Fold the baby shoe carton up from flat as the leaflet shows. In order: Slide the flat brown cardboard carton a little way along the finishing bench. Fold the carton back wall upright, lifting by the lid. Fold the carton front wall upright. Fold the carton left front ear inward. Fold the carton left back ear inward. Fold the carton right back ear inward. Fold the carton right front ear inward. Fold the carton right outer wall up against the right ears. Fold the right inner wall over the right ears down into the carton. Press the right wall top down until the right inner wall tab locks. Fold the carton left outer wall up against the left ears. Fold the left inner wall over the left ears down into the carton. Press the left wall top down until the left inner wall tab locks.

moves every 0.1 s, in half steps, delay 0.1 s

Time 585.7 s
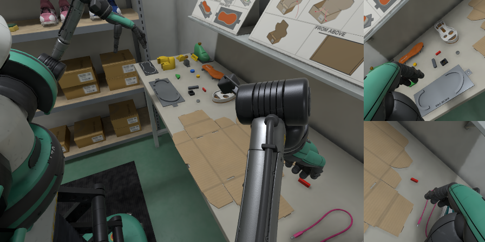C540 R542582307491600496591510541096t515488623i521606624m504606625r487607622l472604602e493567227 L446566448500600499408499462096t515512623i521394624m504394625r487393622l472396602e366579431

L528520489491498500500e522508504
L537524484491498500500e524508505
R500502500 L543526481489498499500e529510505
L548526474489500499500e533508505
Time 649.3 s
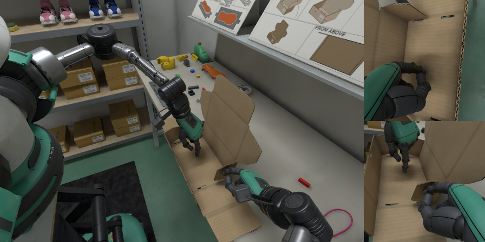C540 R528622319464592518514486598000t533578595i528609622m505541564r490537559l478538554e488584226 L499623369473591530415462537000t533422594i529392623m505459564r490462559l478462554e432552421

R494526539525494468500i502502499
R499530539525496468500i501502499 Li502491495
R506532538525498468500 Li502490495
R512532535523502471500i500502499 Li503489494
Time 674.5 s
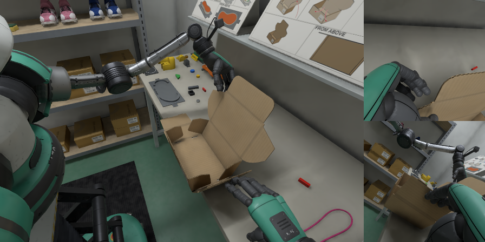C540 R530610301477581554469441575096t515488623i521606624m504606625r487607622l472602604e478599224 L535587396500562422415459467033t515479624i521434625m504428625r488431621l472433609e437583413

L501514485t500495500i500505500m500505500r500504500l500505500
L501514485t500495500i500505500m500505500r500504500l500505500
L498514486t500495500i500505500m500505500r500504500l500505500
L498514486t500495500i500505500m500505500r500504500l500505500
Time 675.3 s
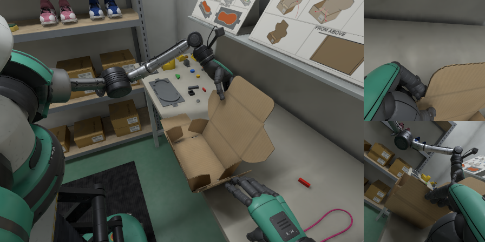C540 R530610301477581554469441575096t515488623i521606624m504606625r487607622l472602604e478599224 L535592391500562422415459467007t516466624i521447626m504441625r488442621l472447609e436587412

Lt499495500m500505500r500505500
Lt500495500m500505500r500505500
Lt500499500m500505500r500505500
Lt500496499i500504499m500501500r500506500l501503500
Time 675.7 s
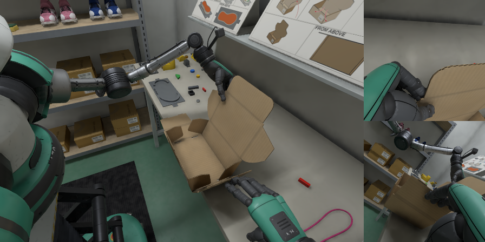C540 R530610301477581554469441575096t515488623i521606624m504606625r487607622l472602604e478599224 L535592391501562422415459467001t515464625i521448626m504447626r488447622l472447609e436587412

Lt501490496i500507497m500501498r500506500l501504500
Lt501483494i499510496m500502498r500502499
Lt502481493i499510496r501503498
Lm500502499r501504498
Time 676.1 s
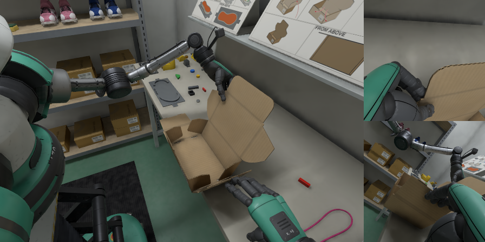C540 R530610301477581554469441575096t515488623i521606624m504606625r487607622l472602604e478599224 L535592391500562422415459467000t515462624i521449626m504448624r487449622l472450610e436587412

Lr501503499
hold
Ll500501499
L498504499
L496506498
L490506497502500496500
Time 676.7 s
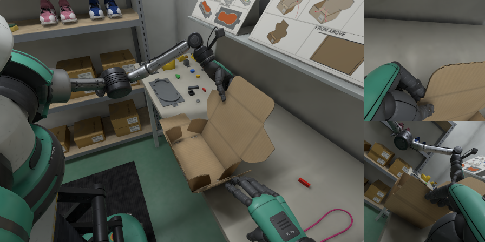C540 R530610301477581554469441575096t515488623i521606624m504606625r487607622l472602604e478599224 L535592391500562422415459467000t515462624i521449626m504448624r488449622l472451609e435587412

L481498493503500488500
L474494490506500483500
L470492488507500481500
L470492488506500483500
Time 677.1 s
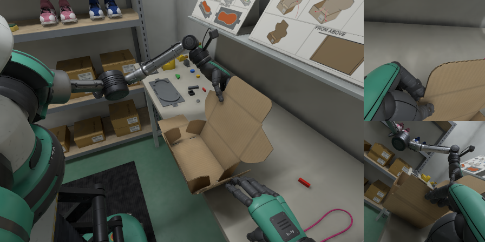C540 R530610301477581554469441575096t515488623i521606624m504606625r487607622l472602604e478599224 L532592389506565424412468466000t516462624i521449626m504448624r488450622l472451609e429592414

L470494488506500483500t501484494i499512495
L470496488507500481500
L470498488507500481500
L469498487506502483500
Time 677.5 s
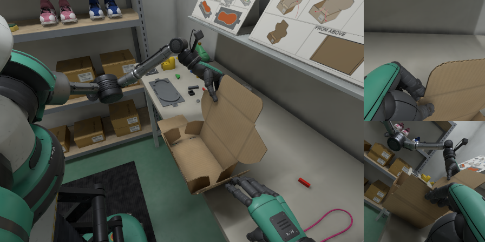C540 R530610301477581554469441575096t515488623i521606624m504606625r487607622l472602604e478599224 L526590387515567427409482464000t516462624i521449626m504448624r488450622l472451609e421597417

L469500487506502483500
L468502489507500481500
L469504490507500481500
L476504490504500487500
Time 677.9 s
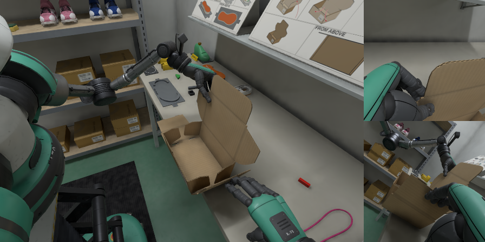C540 R530610301477581554469441575096t515488623i521606624m504606625r487607622l472602604e478599224 L521588385524568431407495463000t516462624i522449626m504448624r488450622l472451609e413601419

hold
hold
Lt499484494
hold
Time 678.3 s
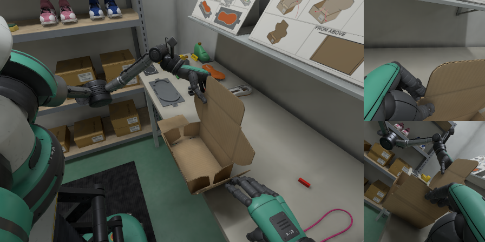C540 R530610301477581554469441575096t515488623i521606624m504606625r487607622l472602604e478599224 L518588384527568432407500464000t516462624i522449626m504448624r488450622l472451609e411602419

R497502501
R488496507
R477490515500498500500
R474486525
R480486532
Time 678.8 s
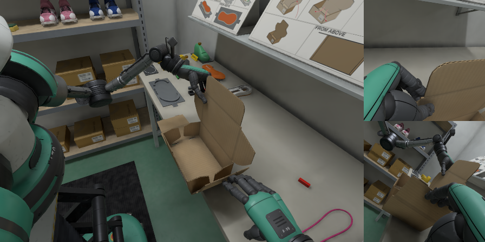C540 R527609303477581554469441574096t515488623i521606624m504606625r487607622l472602604e477599223 L518588384527568432407500464000t516462624i522449626m504448624r488450622l472451609e411602419

R483488539
R482490540
R482492540
R482494542t500503501i500498501m500498500r500497500l500501499
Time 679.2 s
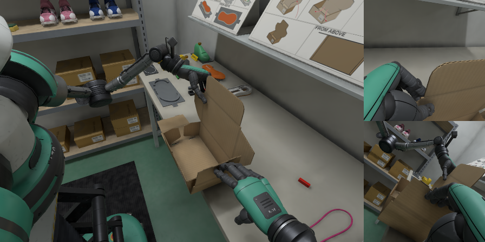C540 R524606311477581554469441574096t515488623i521606624m504606625r487607622l472602604e478601225 L518588384527568432407500464000t516462624i522449626m504448624r488450622l472451609e411602419

R476496559498500499500t500505502m500499500
R469498576t500512503i500494502m500497500r500495500l499500500e510504525 L499508502500500500500t498484494r500503498l501500500
R470504570496500498500t500524504i500487503m500492500l499501500
R478512554495500497500t500524503i500486503m500493500r500495500l499499501
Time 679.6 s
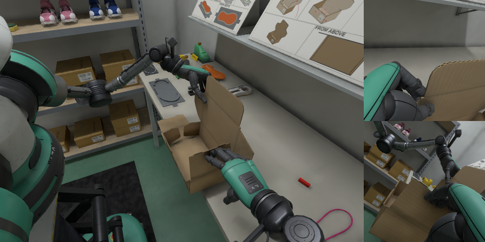C540 R518605323477582553468442575090t515496625i521601626m504601626r487602622l473599605e480602230 L518588384527568432407501464000t516462624i522449626m504448624r488450621l473451609e410602419

R483520539495500497500t501524501i500486502m500493500
R486522533493500496500t500511499i500493500m500496500r500495500l500497502
R489524528491500496500t501513498i500492499m500495500
R490524524487500494500t500505498i500495499r500495500l500497502
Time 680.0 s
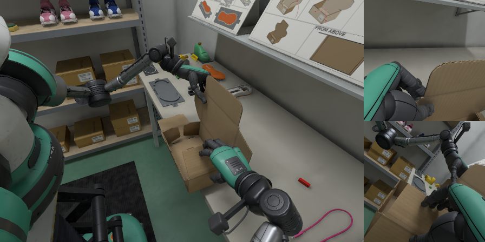C540 R515608331479584549467446578053t516521627i521586628m504593625r487597622l472597606e481603233 L518588384527568432407501464000t515462624i522449626m504448624r487450621l473451609e410602419

R493524519486500493500t499489498i500496498m500489500r500486500l500491503
R492524516482500491500t499484498i500499498m500492500r500488500l500492502
R493528514478500489500t499479498i501504498m500499500r500498500l500498501
R497524510476500490500t500490499i501504499m500501500r500501500
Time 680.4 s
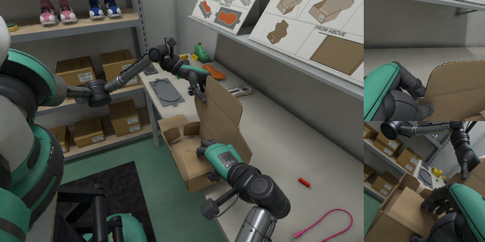C540 R514612334483590540465457583056t515512625i521583626m504584625r487584622l473586610e483601235 L518588384527568432407501464000t515462624i522449626m504448624r487450621l473451609e410602419

R499522506474500490500t500497500i500503500m500503500r500502500l500504499
R500520504472500489500t500504500i500498500m500498500r500497500l500499500
R499518502471500486500i500497500m500499500l500496500
R499516502470500488500t500508500i500495500m500497500r500494500l500493500
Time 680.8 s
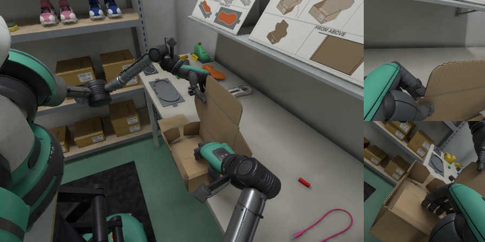C540 R514617335491598520462478590063t515507624i521585625m504586625r487585622l473587609e486598238 L518588384527568432407501464000t515462624i522449626m504448624r487450621l473451609e410602419

R500514500470500488500
R500512500472500489500t500507500i500494500m500496500r500495500l500496500
R500510500475500488500t500505500i500494500m500496500r500495500l500495500
R500508500477500489500t500505500i500494500m500496500r500495500l500495500
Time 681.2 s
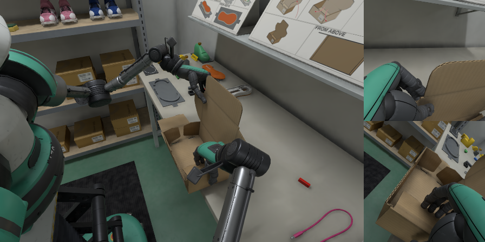C540 R514619334500600501461499592051t515515624i521581625m504582625r487579622l472581609e490595242 L518588384527568432407501464000t515462624i522449626m504448624r487450621l473451609e410602419

R502508501478500491500t500504500i500495500m500496500r500495500l500495500
R502510501479500492500t500504500i500495500m500496500r500496500l500496500
R501512498484500492500t500504500i500495500m500496500r500496500l500497500
R503512495486500493500t500504500i500495500m500496500r500496500l500497500
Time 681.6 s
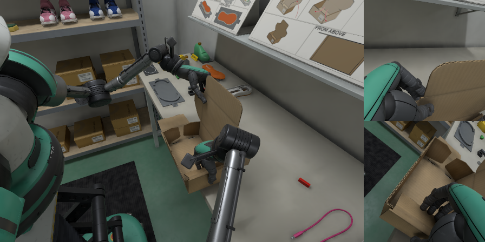C540 R514620334505599488461513591043t515519624i521576625m504578625r487574622l472576609e492592246 L518588384527568432407501464000t515462624i522449626m504448624r487450621l473451609e410602419

R504514493486500493500t500504499i500495500m500496500r500496500l500497500
R504514491485500495500t500504499i500495500m500496500r500496500l500496500
R504512493489500495500t500504500i499495500m500496500l500496500
Rt500503500i499495500
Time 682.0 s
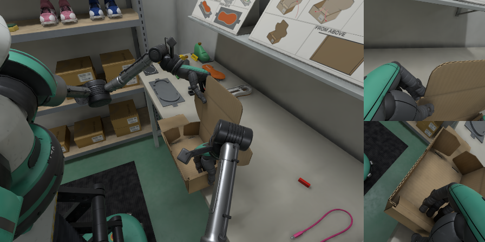C540 R514622332509597479462523590034t515524623i521573625m504573625r487570622l472572609e493591247 L518588384527568432407501464000t515462624i522449626m504448624r487450621l473451609e410602419

Rt500496501i500501500m500500501r500505500l500504500
hold
hold
Rt500505500r500495500l500495500
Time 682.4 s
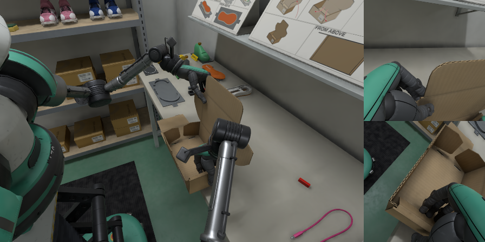C540 R515622332510597478462524589036t515522624i521573625m504573626r487574622l472574609e493591247 L518588384527568432407501464000t515462624i522449626m504448624r487450621l473451609e410602419

Rt500505500m500499500r500494500l500495500
Rt500505500r500494500l500495500
Rt500504500r500499500l500495500
Rt500504500l500495500
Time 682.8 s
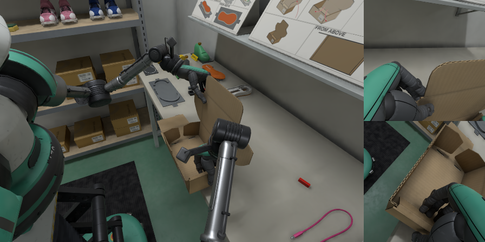C540 R515622332510597478462524589032t515526624i521573625m504573626r487569622l472569609e493591247 L518588384527568432407501464000t515462624i522449626m504448624r487450621l473451609e410602419

Rt500504500l501495500
Rt500504500l501494500
Rt500504500l500495500
Rt500506498i500496499m500497499r500497499l500506500
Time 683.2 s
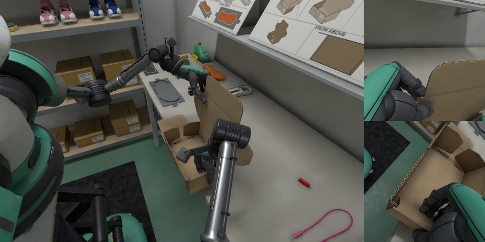C540 R515622332510597478462524589028t515530625i521573625m504573626r487570622l473562609e493591247 L518588384527568432407501464000t515462624i522449626m504448624r487450621l473451609e410602419

Lt498485495i498512495l499501500
R502506496501500503500t500507498i500495500m500495499l500506500
R503504495505500503500t500507498i500495500
R503502495509500504500t501508498
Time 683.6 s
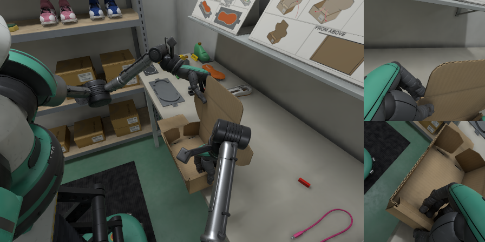C540 R515622332509597479462523589025t515532624i521572625m504572625r487569622l472568609e493591247 L518588384527568432407501464000t515462624i520449626m504448624r487450621l472451609e410602419

R504502493511500505500t501508498i500494499m500496499
R504502493511500505500t501508498m500495499r501497499
R504502493509502504500t501509497i499492498
R503502495509502504500t501509497i499491498m500494498 L500508500
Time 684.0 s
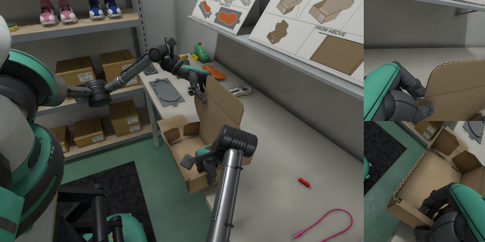C540 R515622331506599485461516591022t515535623i521572625m504572626r487569622l472568609e491593244 L518588384527568432407501464000t515462624i520449626m504448624r487450621l472451609e410602419

R503502495511500505500t501509497 Lm500501500l501501500
R503502495509500504500t502510497i500491498m500493498r500496499
Rt502511497i500491498
Ri500490497
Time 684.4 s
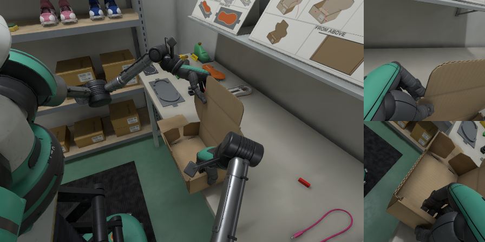C540 R516622330503600491461509592018t515537623i521570625m504570625r487569622l472568609e490594242 L518588384527568432407501464000t515462624i520449626m504448624r487450621l472452609e410602419

Rt502512496i500489497m501493498r500496499
Rt502513495i500489497r500495499
Rt502514495i500489498m500493498
Rt502515494i499488497m500492497
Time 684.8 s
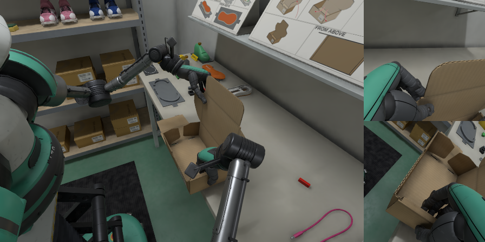C540 R516622330503600491461509592017t515538623i521569625m504570625r487568622l472568609e490593242 L518588384527568432407501464000t515462624i520449626m504448624r487450621l472452609e410602419

hold
Rt503517493i499487496m500492497r501495499l500499500
hold
Rt503519492i500486496m500492497r501494499
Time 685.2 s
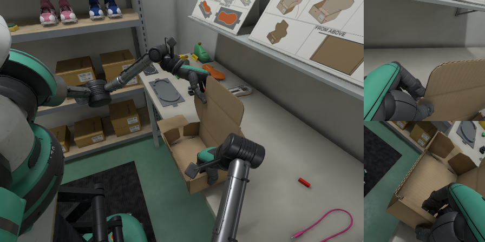C540 R516622330503600491461509592016t515538622i520569625m504569625r487568622l472568609e490593242 L518588384527568432407501464000t515462624i520449626m504448624r487450621l472452609e410602419

hold
Rt503520492i500485496m501491497r500494498
Rt503521491r500493498
Rt504522490i499484495
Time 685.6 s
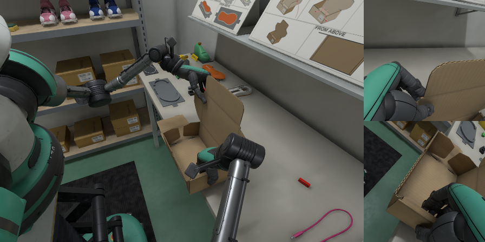C540 R516622330503600491461509592015t515538622i521568625m504568625r488567622l472567609e490593242 L518588384527568432407501464000t515462624i520449626m504448624r487450621l472452609e410602419

hold
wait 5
Rt503519493i500487496m500493498r500495498l500499500
Rt501508497i500494498m500497499r500498499
Rt500499500i500501500m500501500r500501500l500501500
